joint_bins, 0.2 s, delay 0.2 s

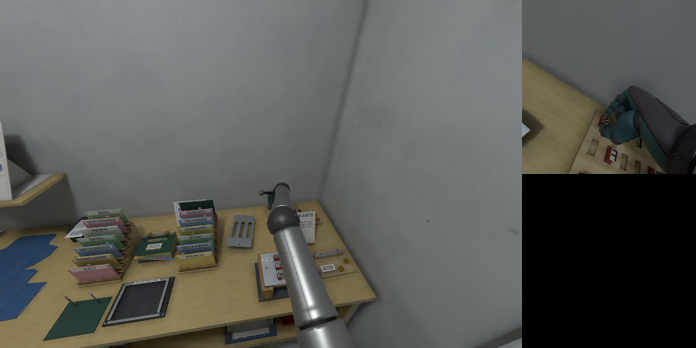R joints -8 77 -30 39 55 36 -28, 830 33 37, -1 10 -99, 100 8 0, 12, tips 15 28 124, 16 66 125, 6 43 74, -10 40 66, -21 39 60. Torso joints 657. Base. Camera 33 148 784, 84 -6 -54, -7 -100 0

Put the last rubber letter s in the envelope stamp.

128 128 128 127 128 128 129 14 128 129 128 128 127 128 128 128 128 128 128 128 128 128 128 128 128 128 128
